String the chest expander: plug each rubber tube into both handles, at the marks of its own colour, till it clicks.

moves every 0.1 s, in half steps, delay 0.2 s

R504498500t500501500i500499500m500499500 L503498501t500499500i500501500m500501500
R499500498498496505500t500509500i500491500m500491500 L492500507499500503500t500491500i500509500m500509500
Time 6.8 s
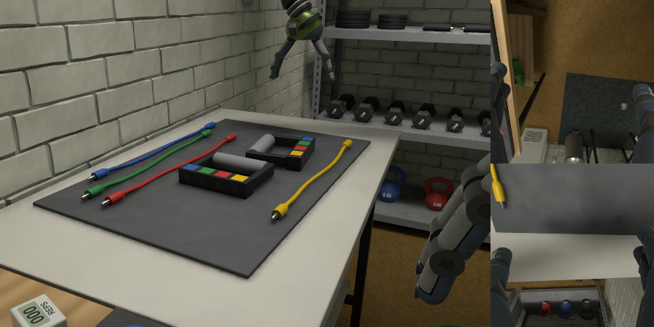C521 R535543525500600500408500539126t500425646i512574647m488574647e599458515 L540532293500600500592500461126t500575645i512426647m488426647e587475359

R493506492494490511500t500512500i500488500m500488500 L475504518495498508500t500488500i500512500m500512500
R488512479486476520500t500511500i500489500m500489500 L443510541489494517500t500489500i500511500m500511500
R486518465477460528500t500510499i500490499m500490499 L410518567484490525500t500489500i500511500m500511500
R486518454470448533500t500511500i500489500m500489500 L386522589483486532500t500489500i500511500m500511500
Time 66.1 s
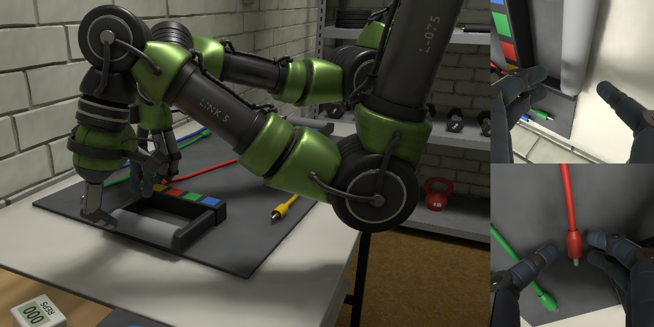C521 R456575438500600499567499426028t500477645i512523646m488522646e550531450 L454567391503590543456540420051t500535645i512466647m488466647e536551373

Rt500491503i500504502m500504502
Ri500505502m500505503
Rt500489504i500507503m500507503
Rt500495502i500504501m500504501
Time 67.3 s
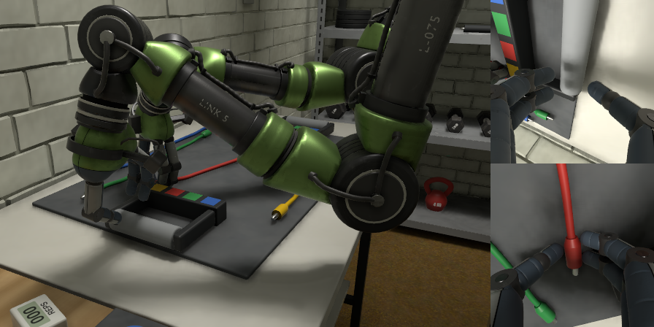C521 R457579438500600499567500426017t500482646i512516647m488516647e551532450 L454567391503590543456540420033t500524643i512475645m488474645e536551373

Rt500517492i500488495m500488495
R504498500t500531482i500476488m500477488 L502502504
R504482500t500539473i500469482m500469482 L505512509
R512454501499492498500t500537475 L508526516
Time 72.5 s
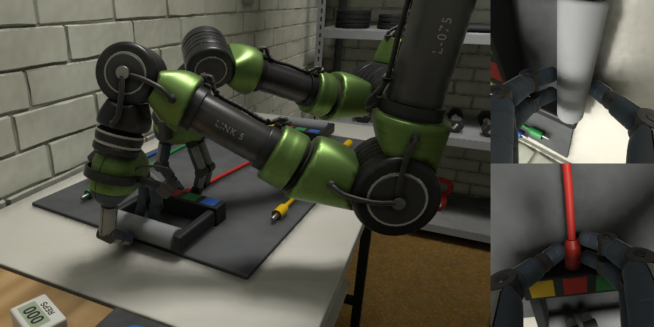C521 R472576424509600496590491457014t500485644i512515647m488516647e562538449 L457578393503591542455539420032t500526644i512477646m488478645e543552373

R403438531506500511500 L539496479502498499500t500505501i500490500m500490501
R385456527505500513500t500490501m500508500 L542496478504498498500t500502501i500495500m500495501
R375474521506500515500i500504500m500504500 L539498479i500499500
R372488511507500517500 L527496486
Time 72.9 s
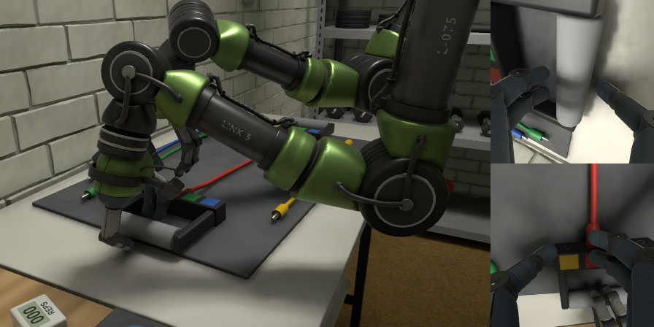C521 R463565427505600498590495456037t500473645i512527647m488527647e554534449 L459577392503591542455539419050t500534645i512467646m488468646e546552372

R370498498507500517500
R384508487506500515500
R408514476505500513500
R441514475
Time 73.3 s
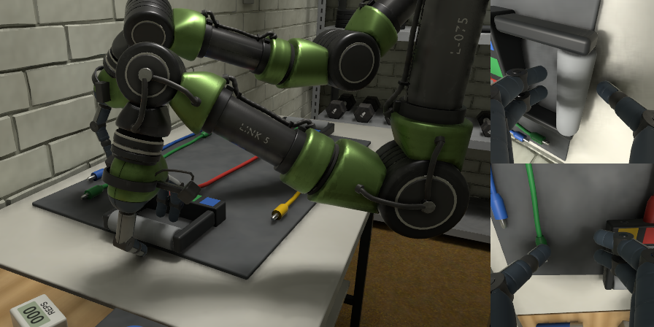C521 R442563430498600502590503456045t500468645i512531647m488530647e541522447 L464577389503590544456540420051t500535645i512466646m488466647e550552372

hold
hold
hold
R503500501
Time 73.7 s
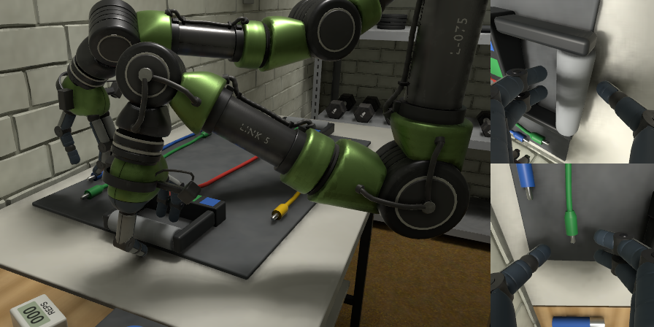C521 R429565426493600504590508457045t500468645i512531647m488531647e532509443 L464577389503590544456541420051t500535645i512466646m488466647e550552372

hold
hold
R506520511501500502500t500504500i500496500m500496500 Lt500496500i500504500m500504500
R509544520t500505500i500495500m500495500 Lt500495499
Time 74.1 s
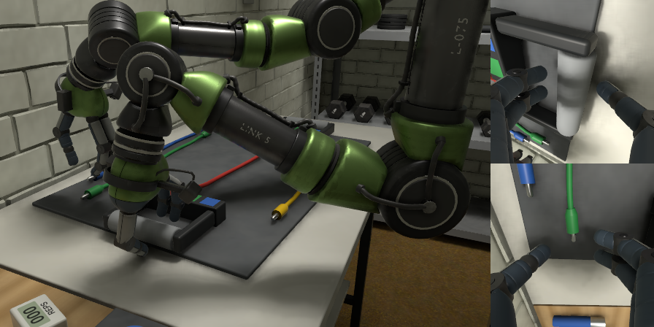C521 R429565426492600504590509457045t500468645i512531647m488531647e532509443 L465577389503590544456541420051t500535645i512466646m488466647e550552372

R510564528501502502500i500495500m500495500 Lt500481495i500514497m500514497
R510568527t500505500i500495500m500495500 Lt500495499i500503499m500504499
R507554517t500505500i500495500m500495500 Lt500483495i500514497m500514497
R505536509t500505500i500495500m500495500 Lt500508503i500495502m500495502
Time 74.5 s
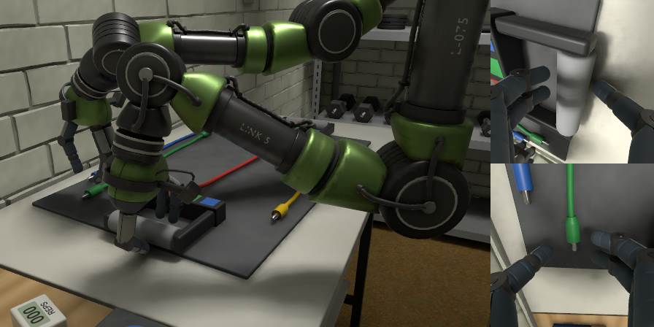C521 R429571428491600505590510456037t500472645i512527647m488527647e533511444 L465577389503590544456541420040t500529644i512471646m488471646e550552372

R504518503t500505500i500495500m500495500 Lt500510503
Rt500505500i500495500m500495500 Lt500512503i500493502m500493502
R504502500t500505500i500495500m500495500 L503500501t500505501i500497501
Rt500505500i500495500m500495500 Lt500500499i500499500m500499500
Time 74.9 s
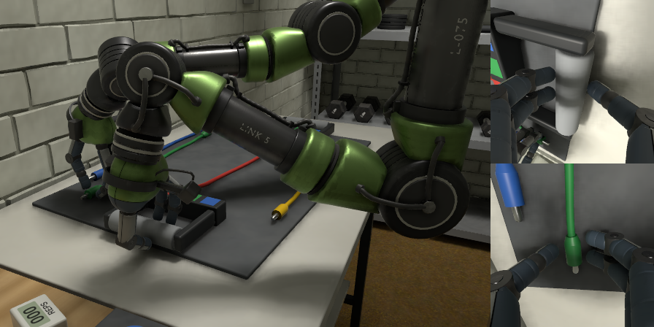C521 R430578431491600505589510456026t500478645i512521647m488521647e533511445 L464577389503590544456541420037t500527645i512473646m488474646e550552372

R504502500t500505500i500495500m500495500
Rt500505500i500495500m500495500 Lt500498500
R503502501t500499500i500495500m500499500 Lt500499500
Rt500501499i500499499m500499499
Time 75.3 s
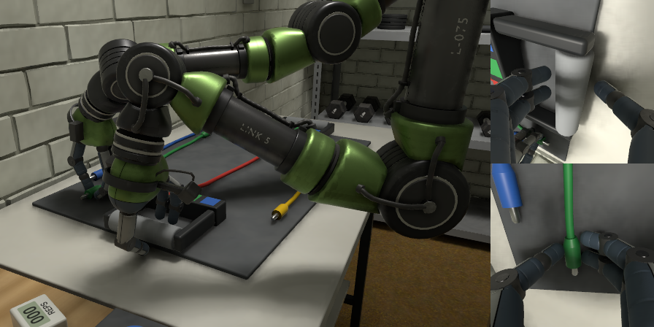C521 R430579431491600505589510456016t500483645i512516647m488516647e533511445 L464577389503590544456541420044t500532645i512470647m488470647e550552372

Rt500517493i500488495m500488495
R501500502t500531483i500477489m500476489
R504488503t500539473i500469483m500469483
R509470504t500536474m500469483
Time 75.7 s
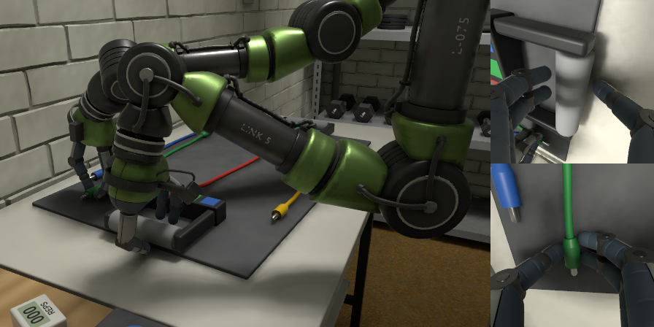C521 R430579430491600505589510456013t500484645i512514646m488515646e532511445 L465577389503590544456541420043t500531645i512470647m488470647e550552372

R525444518499500498500t500535476
R548424531497500495500t500532479i500470484m500470484
R580428539495500491500t500527484i500473487m500474487
R605444535494500489500
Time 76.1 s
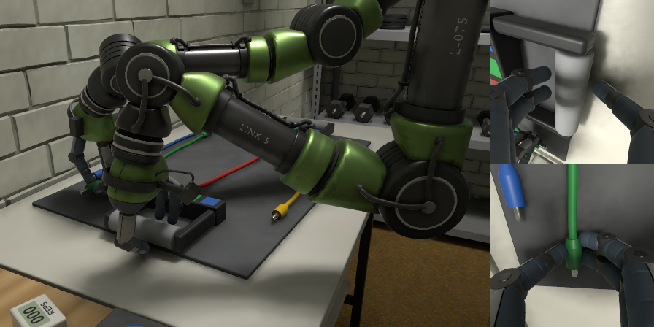C521 R431575431491600504589510456009t500488643i512515646m488514646e534514446 L464577389503590544456541420043t500531645i512470647m488470647e550552372

R622468521496500488500t500531481i500471485m500471485
R631484508496500488500t500534478i500468482m500468483
R634498492495500487500
R633508482495500487500
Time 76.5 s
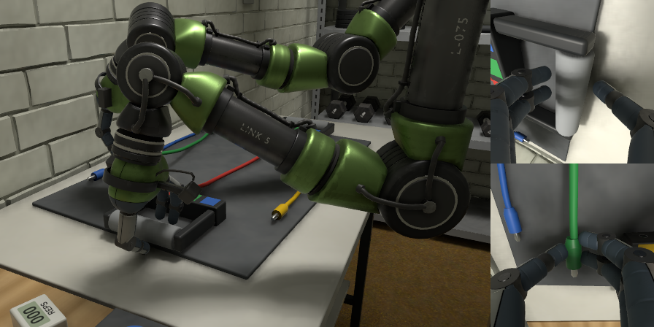C521 R445566437496600502589505455010t500488643i512515646m488514646e545527450 L465577389503590544456541420043t500531645i512470647m488470647e551552372

R629518470495500487500 L499500503
R624528464495500487500 L496502505500502500500
R608540461496502488500
R589548459497502490500
